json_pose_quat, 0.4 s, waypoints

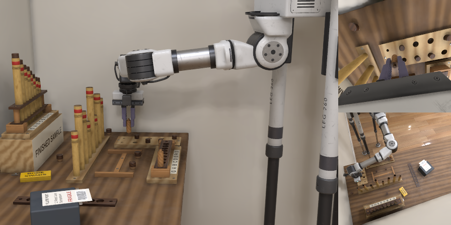R 564 -451 828, 1 -1 -100, -94 33 -1, 17. Base. Camera 898 1299 1308, -26 -93 -24, -96 27 -1
{"arm": {"position": [0.564, -0.451, 0.828], "rotation": [0.001, 0.577, -0.817, 0.007], "gripper": 0.017}, "base": [0.000, 0.000, 0.000]}

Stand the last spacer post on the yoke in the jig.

{"arm": {"position": [0.493, -0.346, 0.850], "rotation": [0.002, 0.577, -0.817, 0.004], "gripper": 0.014}}
